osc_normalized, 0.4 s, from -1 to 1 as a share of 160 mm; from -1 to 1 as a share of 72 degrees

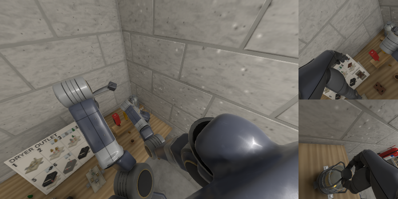R 507 -308 169, 0 0 -100, -50 -87 0, 15, tips 15 26 124, 16 66 125, 6 45 63, -10 43 56, -22 41 51. L 493 -32 470, 0 0 -100, -100 0 0, 96, tips 15 12 123, 21 -106 124, 4 -106 125, -13 -107 122, -28 -104 102. Base. Camera 100 -50 835, 60 -44 -67, -59 -81 0

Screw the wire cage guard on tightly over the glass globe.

[-0.003, 0.003, 0.003, -0.003, -0.001, -0.278, 1.00, -0.029, -0.136, 0.045, -0.018, 0.122, 0.044, 0.000, 0.000, 0.000, 0.000, 0.000, 0.000, 0.000, 0.000, 0.000, 0.000, 0.000, 0.000, 0.000, 0.000, 0.000, -1.00, 0.000, 0.000, 0.000, 0.000, 0.000, 0.000, 0.000, 0.000, 0.000, 0.000, 0.000, 0.000, 0.000, 0.000, 0.000, 0.000, 0.000, 0.000]
